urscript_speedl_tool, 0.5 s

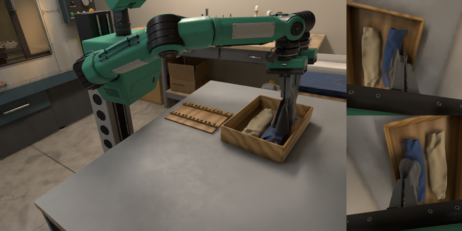R 360 321 702, 10 99 -10, -75 14 65, 3. L 440 321 794, 10 99 -10, 75 -14 -65, 2. Base. Camera 514, -3 48 88, 100 6 0

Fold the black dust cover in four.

speedl(in_tool([-0.001, 0.073, 0.063, 0.08, 0.00, 0.00]), a=5) # right
rq_move(253) # right
speedl(in_tool([0.001, -0.071, 0.061, -0.09, 0.00, 0.00]), a=5) # left
rq_move(255) # left
set_base([0.000, 0.000, 0.000])
